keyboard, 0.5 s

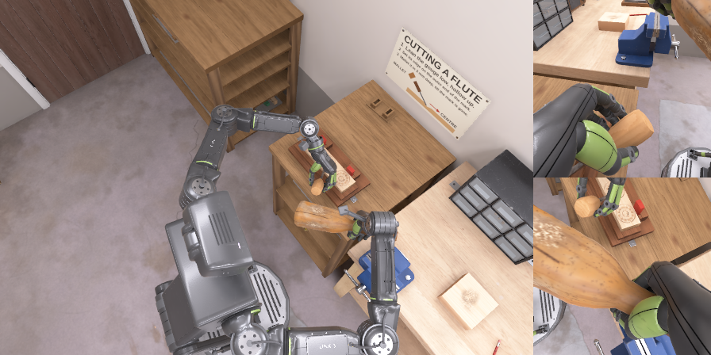R 245 1208 348, -27 90 -34, 28 41 87, 0, tips 15 45 121, 21 49 125, 5 45 123, -13 47 122, -28 49 109. L 160 1301 563, -26 81 -52, -90 -1 43, 32, tips 15 -22 124, 21 -70 125, 5 -69 126, -13 -64 122, -27 -66 109. Base. Camera 2278, -2 91 42, 100 2 0

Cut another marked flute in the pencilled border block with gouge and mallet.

R> d44 f56 w79 i2 e12 l7 L> f2 w1 x15
